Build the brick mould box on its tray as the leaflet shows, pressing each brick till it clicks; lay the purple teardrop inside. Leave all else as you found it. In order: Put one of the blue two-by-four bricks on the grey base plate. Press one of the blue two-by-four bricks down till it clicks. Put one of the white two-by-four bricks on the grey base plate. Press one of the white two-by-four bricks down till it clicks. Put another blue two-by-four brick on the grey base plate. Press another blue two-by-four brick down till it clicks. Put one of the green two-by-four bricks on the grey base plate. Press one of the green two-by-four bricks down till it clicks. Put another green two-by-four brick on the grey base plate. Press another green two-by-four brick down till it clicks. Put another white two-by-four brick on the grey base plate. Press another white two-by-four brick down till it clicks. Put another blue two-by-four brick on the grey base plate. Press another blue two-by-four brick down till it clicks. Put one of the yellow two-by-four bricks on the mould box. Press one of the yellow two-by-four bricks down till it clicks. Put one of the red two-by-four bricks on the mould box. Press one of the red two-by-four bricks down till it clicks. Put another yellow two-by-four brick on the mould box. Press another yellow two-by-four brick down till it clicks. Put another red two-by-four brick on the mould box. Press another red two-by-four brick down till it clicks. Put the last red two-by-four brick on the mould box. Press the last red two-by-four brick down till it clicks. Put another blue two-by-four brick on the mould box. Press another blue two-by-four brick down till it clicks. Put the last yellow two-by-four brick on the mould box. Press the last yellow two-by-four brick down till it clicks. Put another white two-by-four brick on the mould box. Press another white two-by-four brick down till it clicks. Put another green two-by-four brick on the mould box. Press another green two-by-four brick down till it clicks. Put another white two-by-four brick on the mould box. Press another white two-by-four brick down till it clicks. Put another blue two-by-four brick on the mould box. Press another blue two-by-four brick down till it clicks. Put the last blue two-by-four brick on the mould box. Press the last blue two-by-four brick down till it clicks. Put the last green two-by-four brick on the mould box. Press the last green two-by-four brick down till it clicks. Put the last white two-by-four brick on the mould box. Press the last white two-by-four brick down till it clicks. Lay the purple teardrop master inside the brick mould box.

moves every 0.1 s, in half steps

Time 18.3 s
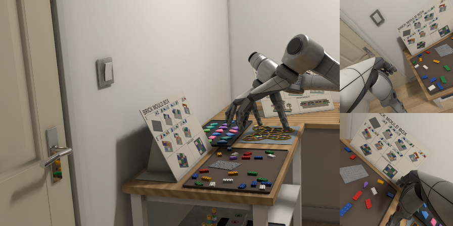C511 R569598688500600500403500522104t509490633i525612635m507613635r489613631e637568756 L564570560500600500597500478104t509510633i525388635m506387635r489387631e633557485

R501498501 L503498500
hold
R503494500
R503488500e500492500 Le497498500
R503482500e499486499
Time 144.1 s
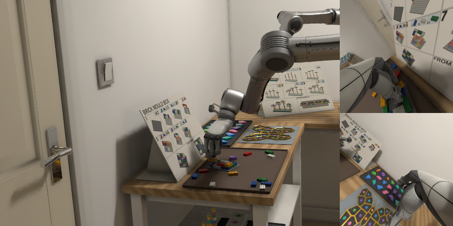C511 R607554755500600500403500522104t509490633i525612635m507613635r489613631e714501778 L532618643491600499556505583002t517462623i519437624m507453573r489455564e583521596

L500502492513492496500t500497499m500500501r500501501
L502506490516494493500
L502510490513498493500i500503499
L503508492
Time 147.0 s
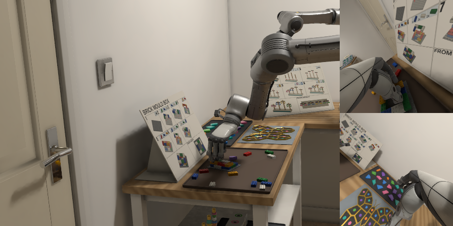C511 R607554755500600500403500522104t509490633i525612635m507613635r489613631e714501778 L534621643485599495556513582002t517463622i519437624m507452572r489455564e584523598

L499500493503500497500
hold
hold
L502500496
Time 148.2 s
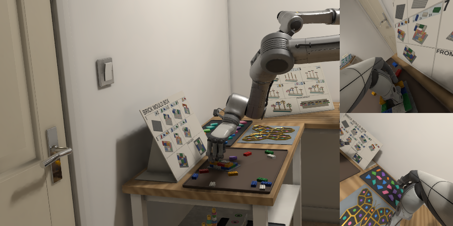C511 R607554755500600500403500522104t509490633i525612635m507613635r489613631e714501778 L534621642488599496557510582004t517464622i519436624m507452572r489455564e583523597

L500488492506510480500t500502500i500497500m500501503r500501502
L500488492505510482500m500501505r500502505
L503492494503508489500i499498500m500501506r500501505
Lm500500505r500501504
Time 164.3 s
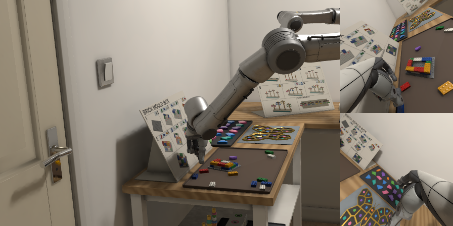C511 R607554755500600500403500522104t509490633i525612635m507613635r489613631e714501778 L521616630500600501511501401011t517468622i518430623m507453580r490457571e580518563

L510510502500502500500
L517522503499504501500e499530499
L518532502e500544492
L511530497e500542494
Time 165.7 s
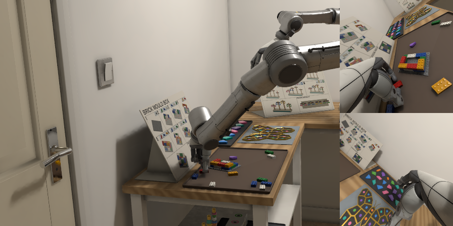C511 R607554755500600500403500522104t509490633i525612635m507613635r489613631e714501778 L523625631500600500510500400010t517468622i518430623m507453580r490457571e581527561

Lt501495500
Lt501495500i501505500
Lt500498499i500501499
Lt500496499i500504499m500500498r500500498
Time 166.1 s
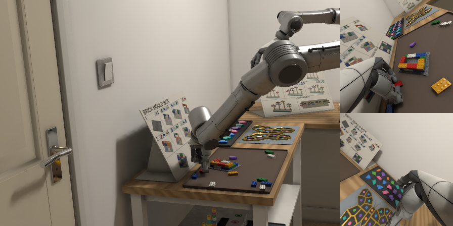C511 R607554755500600500403500522104t509490633i525612635m507613635r489613631e714501778 L523625631500600500510500400003t517463622i519435623m507453580r490457571e581527561

Lm500500496r500500497
L503492497r500500497
L503486497t500496499m500500497r500500497
L500476497t500496499i500503499m500500497r500500497
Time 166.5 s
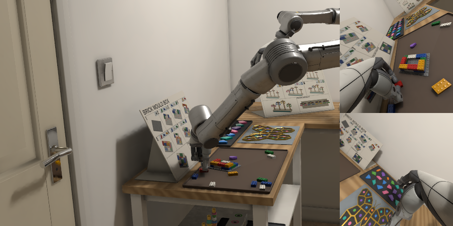C511 R607554755500600500403500522104t509490633i525612635m507613635r489613631e714501778 L524623631500600500510500400001t518462622i519436624m507453575r490457567e581526561

L504468499501498499500t500496499m500500497
L514458503501484499500t500496499m500500497r500499498
L527452508503468497500i501504498m500499498
L548452515504454496500
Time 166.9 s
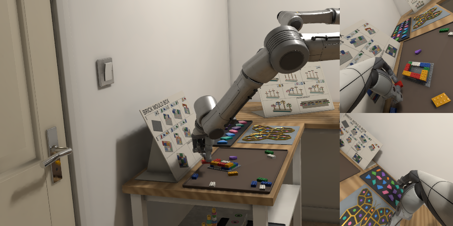C511 R607554755500600500403500522104t509490633i525612635m507613635r489613631e714501778 L527615632501600501525501403001t518462622i519436624m507453572r490456565e581517557

L566462523506446497500r500499499
L576480527506442497500
L580494529506442497500
L576512527506444497500
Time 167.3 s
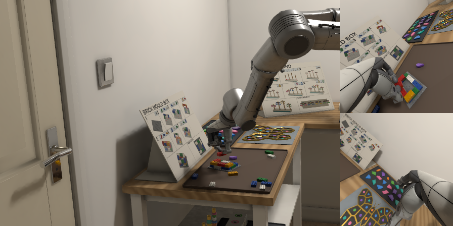C511 R607554755500600500403500522104t509490633i525612635m507613635r489613631e714501778 L542612638502600506562504421002t518462623i519436624m507452572r489455564e583507552

L567524524504450499500
L552530517503460500500
L534526509503470500500
L517516503501484501500
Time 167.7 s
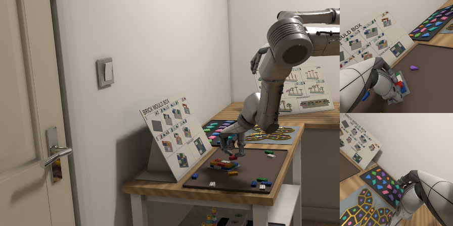C511 R607554755500600500403500522104t509490633i525612635m507613635r489613631e714501778 L552617642501600509580505441002t518462623i519436624m507452572r489455564e582513553

hold
hold
L500498497500500500500
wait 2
L500500500496502493500
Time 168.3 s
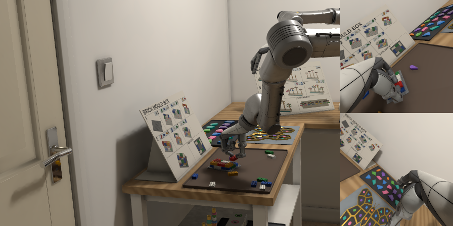C511 R607554755500600500403500522104t509490633i525612635m507613635r489613631e714501778 L552618642500600509581505441002t518462623i519436624m507452572r489455564e582514553

L499502501493502487500
L497506503492502488500
L497510500492500491500
L496508496494500494500
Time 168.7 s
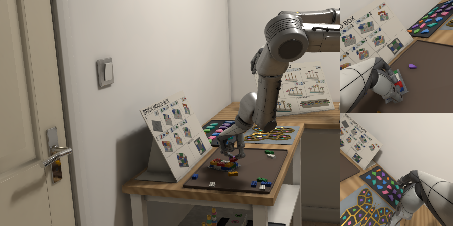C511 R607554755500600500403500522104t509490633i525612635m507613635r489613631e714501778 L552619642508600503580495441002t518462623i519436624m507452572r489455564e581509560

L495506491
L497506491
L499508493
L502504496
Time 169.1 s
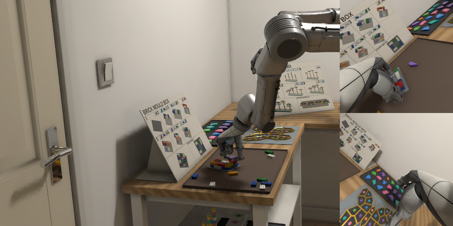C511 R607554755500600500403500522104t509490633i525612635m507613635r489613631e714501778 L551621641509600502580494441002t518462623i519436623m507452572r489455564e581510560

L504502493
L509502492503500503500
L509502489507500507500
hold
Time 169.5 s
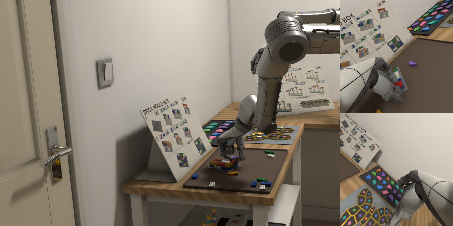C511 R607554755500600500403500522104t509490633i525612635m507613635r489613631e714501778 L551621640507600504580497440002t518462623i519436623m507452572r489455564e581512557

hold
hold
hold
hold
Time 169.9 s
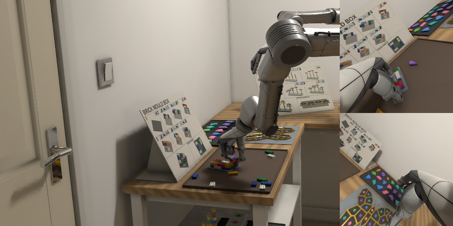C511 R607554755500600500403500522104t509490633i525612635m507613635r489613631e714501778 L551621640506600505580498440002t518462623i519436623m507452572r489455564e581513555

hold
L503500497i500502500
L503498497t500499500i500501500
Lt500501500i500499500
L500496497e498494513
L497490494496506507500t500502500i500499500e500482514
L494486494490510512500t500502500i500498500e500480514
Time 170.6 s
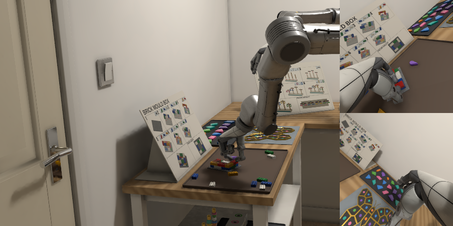C511 R607554755500600500403500522104t509490633i525612635m507613635r489613631e714501778 L551620639503600503579500438004t517463623i519435623m507452572r489455564e581511556

L497488494491508511500t499503500i499497500m500501504r500501504e500486511
L499492499496504504500m500501506r500501505
Lm500500506r500501505
Lm500501503r500501504
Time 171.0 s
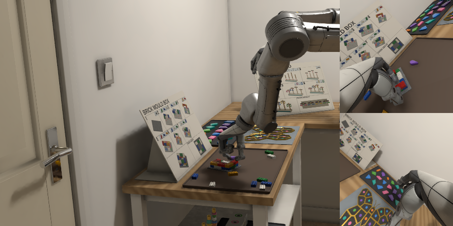C511 R607554755500600500403500522104t509490633i525612635m507613635r489613631e714501778 L550619639500600500577500436007t517466623i518432623m507453578r490456569e581509558

Lt500497500i500501501m500500503
Lt501494500i501504501
Li501505500
Lt501494500i501506500
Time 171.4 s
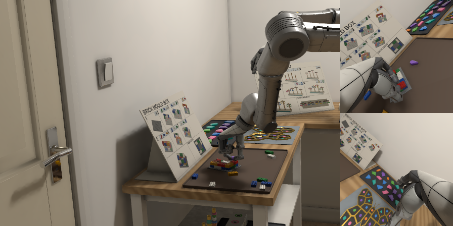C511 R607554755500600500403500522104t509490633i525612635m507613635r489613631e714501778 L550619639500600500577500436000t518461623i519436624m507453580r490457571e581509558

Lt501494500i500506500
Lt501494500i500505500
L502500496i501506500
L502508496t501496499i501504498
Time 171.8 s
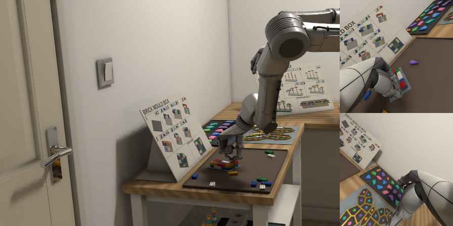C511 R607554755500600500403500522104t509490633i525612635m507613635r489613631e714501778 L550619639500600500577500436000t519455623i520442625m507453580r490457571e581509558

L503518497t501489495i502512494m500500498r500499498
L503524497t501493497i501506497m500500496r500500497
L503530497t501494498r500500497
L503536497i501505499m500500497r500500497
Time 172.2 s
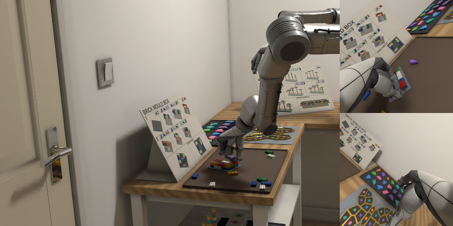C511 R608554755500600500403500522104t509490633i525612635m507613635r489613631e714501778 L550621639499600500577501436000t519455621i520444622m507453576r490457568e581512558

L504538496t501493499i501506499m500500498
L504538496t501492499i501506499r500499498
Lt501491498i501507498
Lt501490498i501508498
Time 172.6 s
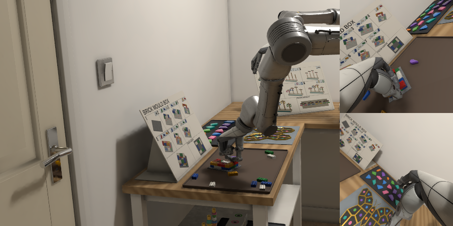C511 R608554755500600500403500522104t509490633i525612635m507613635r489613631e713502778 L549621639499600500577501436000t519455620i520444621m507453575r490456566e581513558

hold
L507532496t501489497i501508498
L507516496t500494499i500503499m500500501r500500501
L507496496t499504502i499495502m500500502r500501504
L506482497t498511502i498489503m500501504r500501505e501480504
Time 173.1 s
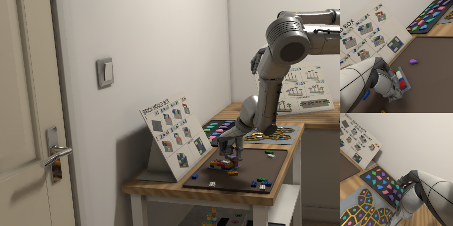C511 R607554755500600500403500522104t509490633i525612635m507613635r489613631e713502778 L550621639500600500577500436000t519455621i520443622m507453575r490456567e581512558

L502470496i498489502r500501504e503470503
L485460484501492501500m500500502e504464499
L461458468500484500500m500499502e506472486
L435466452500478500500e506484478
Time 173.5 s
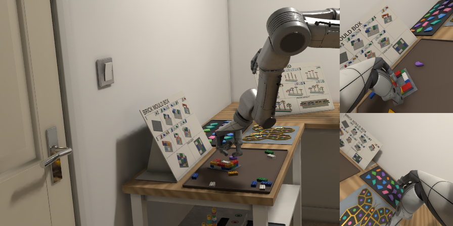C511 R607554755500600500403500522104t509490633i525612635m507613635r489613631e714501778 L546614637500600500580500440007t517466622i518432624m507454579r490457571e582505556

L418478443500474500500t500501500e505502473
L411490438500472500500e503510477
L411500436500472500500
L417508439500474503500e497526494
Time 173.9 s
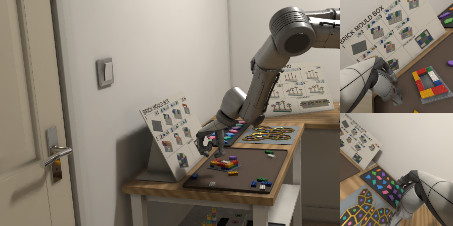C511 R607554755500600500403500522104t509490633i525612635m507613635r489613631e714501778 L528612625501600500590499457008t517467622i518432624m507453580r490457571e583506551

L425516444500474503500e496538496
L440522455499478501500e494542503
L460522469500484500500e494534508
L481514485e496520510
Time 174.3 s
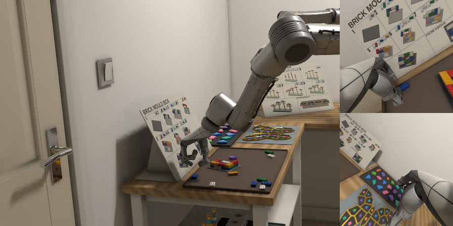C511 R607554755500600500403500522104t509490633i525612635m507613635r489613631e714501778 L515615616501600500596499471008t517467622i518432624m507453580r490457571e583512550

L496506496500498503500
L501500499
hold
hold
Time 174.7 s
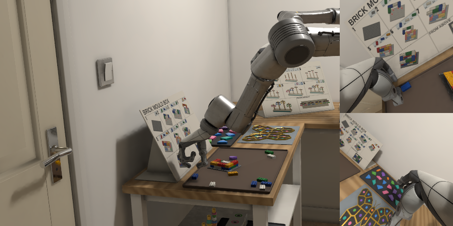C511 R607554755500600500403500522104t509490633i525612635m507613635r489613631e714501778 L514616615500600500596500472008t517467622i518432624m507453580r490457571e582513550

hold
L504510504
L504520510500502500500
L504526510
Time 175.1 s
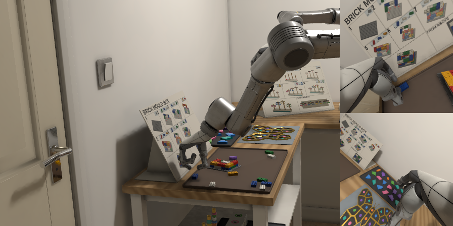C511 R607554755500600500403500522104t509490633i525612635m507613635r489613631e714501778 L514619617500600500596500471008t517467622i518432624m507453580r490457571e582515551

L503526506
L503522503
L503516500
L500508497
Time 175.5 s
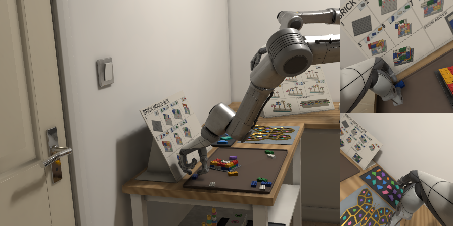C511 R607554755500600500403500522104t509490633i525612635m507613635r489613631e714501778 L514624618500600500596500471008t517467622i518432624m507453580r490457571e582519552

L500504497
L506500497
L511500495
L516498493
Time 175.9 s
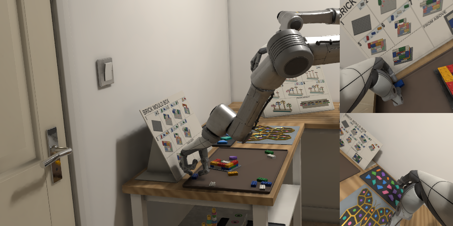C511 R607554755500600500403500522104t509490633i525612635m507613635r489613631e714501778 L515624617500600500596500471008t517467622i518432624m507453580r490457571e582520552

L516500493
L511502497
L504504502
L501506501
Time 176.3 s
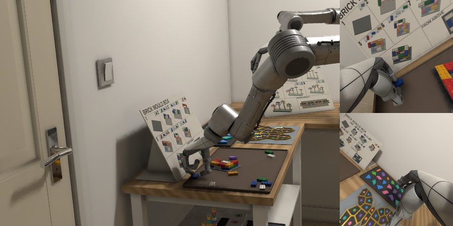C511 R607554755500600500403500522104t509490633i525612635m507613635r489613631e714501778 L517624617500600500596500471008t517467622i518431624m507453580r490457571e582520550

L501506501i500502500
hold
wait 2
Lt501496500i500499500
Lt500499500i500501500
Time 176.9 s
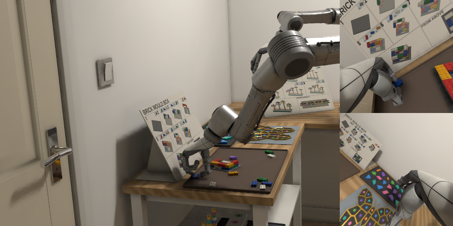C511 R607554755500600500403500522104t509490633i525612635m507613635r489613631e714501778 L517625617500600500596500471007t517466622i518432623m507453580r490457571e582521551

Lt500496499i500504499m500500498r500499498
Li501504499m500500496r500500497
Lt500497499i501504499r500500497
Lt500498499i500503499m500500497r500500497
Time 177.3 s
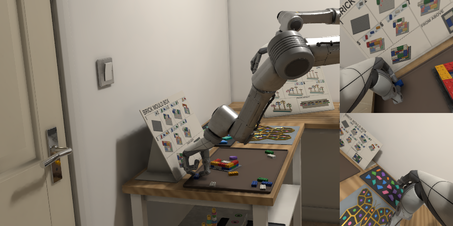C511 R607554755500600500403500522104t509490633i525612635m507613635r489613631e714501778 L517625617500600500596500471002t518462622i519435622m507453577r490457568e582521551

Lt500498500m500500497r500500497
Li500502500m500500497
L501496499m500500497r500499498
L500492497t500498499m500499498
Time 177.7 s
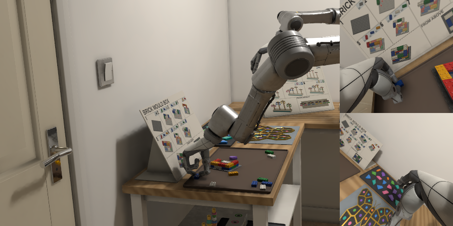C511 R607554755500600500403500522104t509490633i525612635m507613635r489613631e714501778 L517625618500600500596500471002t518462622i519436623m507453573r490456565e582521551

L500482497t500497499i500503499r500499498e498482510
L503472497t500497499
L508462503500490500500t500497499
L518456513503472500500t500497499
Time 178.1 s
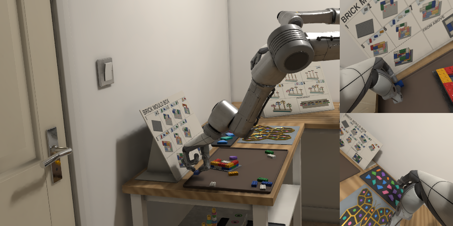C511 R607554755500600500403500522104t509490633i525612635m507613635r489613631e714501778 L517620618500600500596500473002t518462622i519436623m507452572r490455563e582516551

L532454528504454502500t500497499
L547460544503440503500t500497499e493478548
L558470555501434501500e490486573
L564482561501432501500e489496590
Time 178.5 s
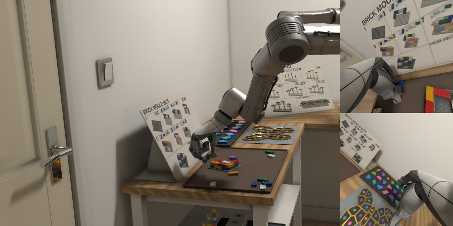C511 R607554755500600500403500522104t509490633i525612635m507613635r489613631e714501778 L525612626498600503599502512002t518462622i519436623m507452572r490455563e581511559

L566494561501432504500e492508599
L568502560501432504500e495524605
L564512558500434503500e500534608
L559520557500436503500e506540605
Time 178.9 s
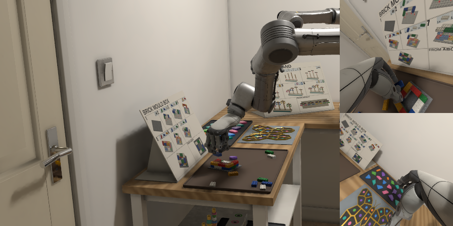C511 R607554755500600500403500522104t509490633i525612635m507613635r489613631e714501778 L537611637494600503586503552002t518462622i519436623m507452572r490455563e580514578

L553528547498444504500
L537526533499456501500
L522520517499472501500
L511510506
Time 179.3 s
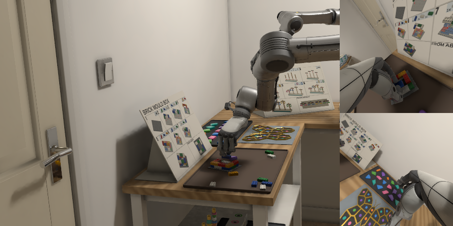C511 R607554755500600500403500522104t509490633i525612635m507613635r489613631e714501778 L546617646492600501562505579002t518462622i519436623m507452572r490455563e582522592

hold
hold
L501498499
hold
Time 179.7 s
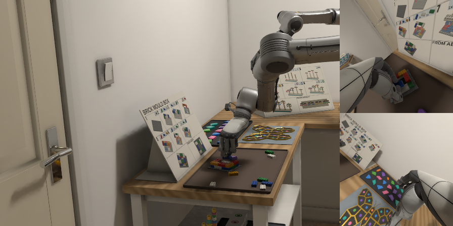C511 R607554755500600500403500522104t509490633i525612635m507613635r489613631e714501778 L546618646491600500560505580002t518462622i519436623m507452572r490455563e582523592

hold
hold
L504500496507502496500
L506502494514502492500
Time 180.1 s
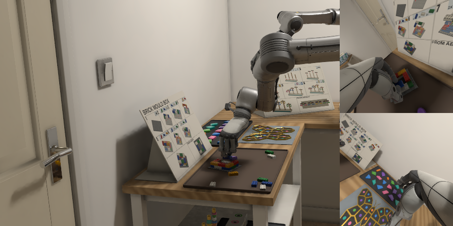C511 R607554755500600500403500522104t509490633i525612635m507613635r489613631e714501778 L547618646493600503560502580002t518462622i519436623m507452572r490455563e582523591

L504506493514502489500
L502510493512502492500
L504510493
L509506492
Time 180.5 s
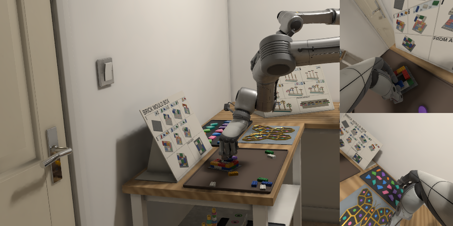C511 R607554755500600500403500522104t509490633i525612635m507613635r489613631e714501778 L547620645498600509561494579002t518462622i519436623m507452572r490455563e581524586

L507506493
L506508494
L504506499
L507502502
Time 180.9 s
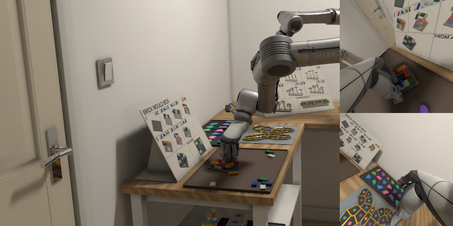C511 R607554755500600500403500522104t509490633i525612635m507613635r489613631e714501778 L548621645498600509561494579002t518462622i519436623m507452572r490455563e581524585

L508500503496500501500
L510500504493500504500
Lt499497499
hold
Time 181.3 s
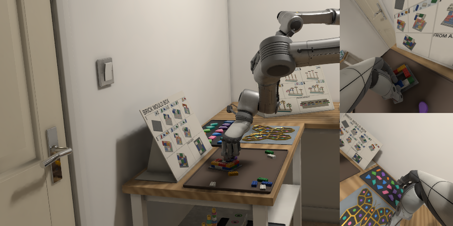C511 R607554755500600500403500522104t509490633i525612635m507613635r489613631e714501778 L549621646496600506561498579002t518462622i519436623m507452572r490455563e581525588

L503500500
Lt499497499
Lt499497499
Lt499497499
Lt499497499i501504499
Lt499497499
Lt499498499i500503499
Lt500499500i500501500
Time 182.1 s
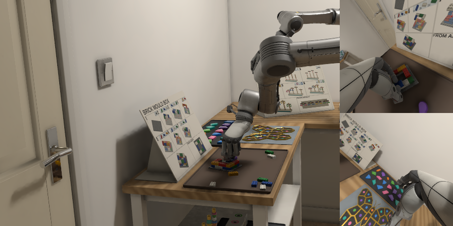C511 R607554755500600500403500522104t509490633i525612635m507613635r489613631e714501778 L549621646496600506561498579002t518462622i519436623m507452572r490455563e581525588

L501498499t500501500i500499500
Li500499500
L503496497t500502500i500498500e501492510
L503490494493504496500e503488511
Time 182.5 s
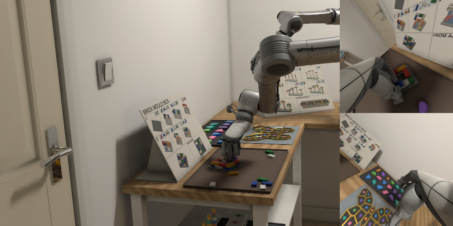C511 R607554755500600500403500522104t509490633i525612635m507613635r489613631e714501778 L549621646496600506561498579004t517463622i519434623m507452572r490455563e582524589

L503484492487506493500t500502500
L503488492490506493500t500502500m500501504r500501504
Li500499500m500501506r500501506
Lm499500506r500501506
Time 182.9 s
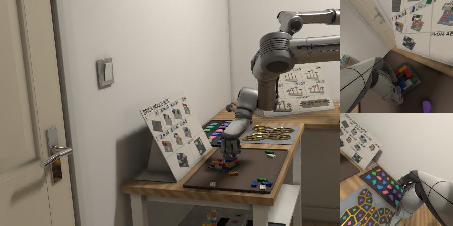C511 R607554755500600500403500522104t509490633i525612635m507613635r489613631e714501778 L550619645500600500564500577006t517465622i519433623m507453576r490456568e582522590

Li500499501m499500504r500500504
L500498497t500499501i499500501m500500503r500500503
Lt501496501i500504501m500500502
Li500505500
